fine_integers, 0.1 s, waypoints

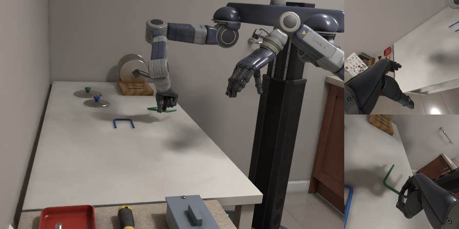R 402 -235 46, -1 -1 -100, -90 -44 2, 0, tips 19 38 105, 19 53 108, 6 43 65, -10 40 58, -21 41 52. L 454 183 237, 0 0 -100, -95 30 0, 96, tips 15 12 123, 21 -106 124, 4 -106 125, -13 -107 122, -28 -104 102. Base. Camera 1413 822 487, -68 -67 -29, -72 69 7
40180,-23476,4600,26465,-16579,-63,0,1877,3753,10502,1894,5335,10762,645,4346,6453,-957,4043,5780,-2136,4054,5201,45432,18290,23667,-18583,25303,54,9600,1505,1200,12308,2110,-10566,12424,401,-10619,12530,-1255,-10690,12154,-2814,-10436,10222,0,0,0

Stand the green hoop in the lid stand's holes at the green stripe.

40175,-23366,5879,26302,-16726,-152,0,2000,5286,9550,2293,3645,9455,639,4341,6441,-963,4092,5735,-2110,4093,5159,45451,18243,23720,-18625,25248,40,9600,1501,1197,12309,2112,-10565,12424,401,-10619,12530,-1257,-10691,12154,-2816,-10436,10223,-30,-9,-3
